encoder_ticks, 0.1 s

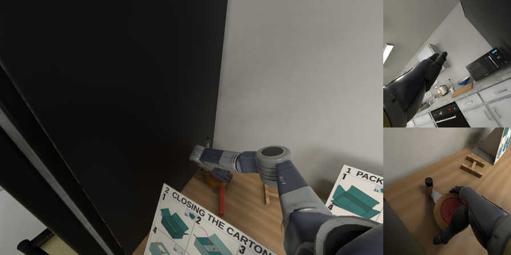R joints 27 70 -109 48 -124 79 -17, 596 -340 42, 38 -4 -92, -49 -86 -16, 96, tips 15 -23 117, 21 117 118, 4 118 119, -13 118 115, -28 113 96. L joints -43 -8 110 128 36 -36 -20, 331 562 385, 61 61 -50, -35 -35 -87, 29, tips 55 -104 74, 27 -143 97, 5 -153 102, -18 -145 97, -40 -123 85. Torso joints 659. Base. Head -20 36. Camera 116 -30 737, 76 -28 -58, -34 -94 0
2357,2846,806,2592,641,2950,1857,96,15,-23,117,21,117,118,4,118,119,-13,118,115,-28,113,96,1556,1958,3297,3506,2460,1638,1823,29,55,-104,74,27,-143,97,5,-153,102,-18,-145,97,-40,-123,85,659,0,0,2048,1820,2453

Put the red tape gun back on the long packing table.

2360,2846,803,2598,637,2948,1861,96,15,-24,117,21,117,118,4,118,119,-12,118,115,-28,115,94,1555,1957,3297,3506,2459,1638,1823,29,55,-104,74,27,-144,96,5,-153,102,-18,-145,97,-40,-123,85,659,0,0,2048,1821,2452
